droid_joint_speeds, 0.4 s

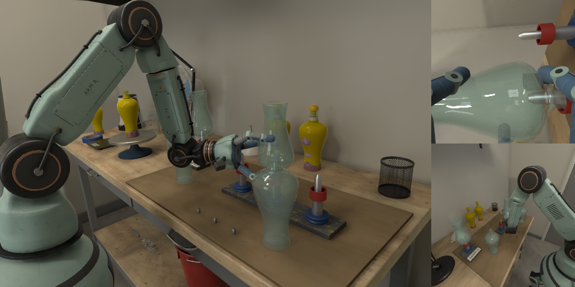R joints 0 32 131 57 -87 -154, 473 -215 172, 53 -85 3, 49 28 -83, 96, tips 0 -53 147, 47 27 147, -52 32 147. Torso joints 288. Base. Camera -73 -681 419, 59 75 -29, 77 -63 -7

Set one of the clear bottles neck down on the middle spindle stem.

[0.00, 0.00, 0.00, 0.00, 0.00, 0.00, 0.12, 0.000, -0.039, -0.002, 0.030, 0.016, -0.002, -0.026, 0.010, -0.002, 0.000, 0.000, 0.000, 0.000]
